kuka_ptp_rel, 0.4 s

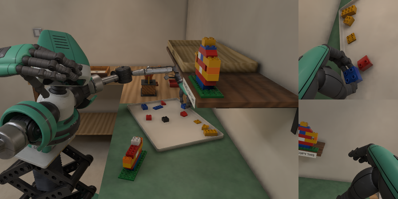R joints 17 92 70 91 106 -82 23, 405 -441 464, 58 42 -70, 80 -12 59, 96, tips 15 -12 123, 21 106 124, 4 106 125, -13 107 122, -28 104 102. L joints 116 57 -94 53 118 -72 -50, 659 424 53, -1 1 -100, -73 68 2, 26, tips 15 -26 124, 24 -67 125, 6 -67 125, -9 -40 62, -21 -40 56. Torso joints 132. Base. Camera 683 -866 621, -17 91 -39, 98 19 1

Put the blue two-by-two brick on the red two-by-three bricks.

R: PTP_REL {A1 -0.17, A2 -0.27, A3 -0.17, A4 0.23, A5 -0.09, A6 0.17, A7 -0.05}
L: PTP_REL {A1 5.90, A2 7.19, A3 -3.97, A4 30.75, A5 -12.80, A6 9.45, A7 32.50}
L: GRIP(11.0)
L: SET_ring({ring_x 0.1, ring_y 0.2, ring_z -3.1})
L: SET_little({little_x -0.6, little_y -1.1, little_z -2.7})
SET_torso({t1 1.3})
